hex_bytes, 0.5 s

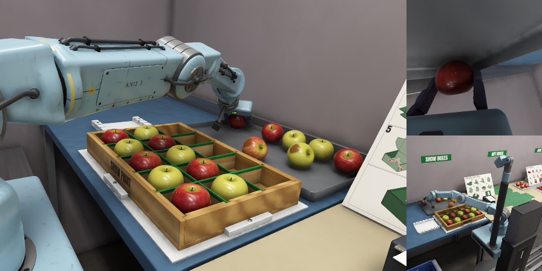R 107 258 1039, 13 72 68, -98 -1 20, 64. Base. Camera 299, 2 30 95, 100 -8 0

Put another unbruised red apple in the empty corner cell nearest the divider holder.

7F68067D17ED8017EB26E800800800
